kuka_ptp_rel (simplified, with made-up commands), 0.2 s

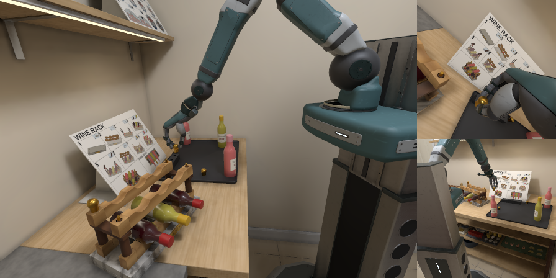R joints 26 38 114 -9 -2, 561 -227 178, -1 -2 -100, 91 -41 0, 16, tips 15 31 124, 21 63 125, 4 62 124. Torso joints 772. Base. Camera 543 527 462, -14 -93 -34, -99 16 -4

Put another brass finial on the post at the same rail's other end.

PTP_REL {A1 -4.72, A2 -3.08, A3 0.79, A4 2.13, A5 0.13}
GRIP(1.7)
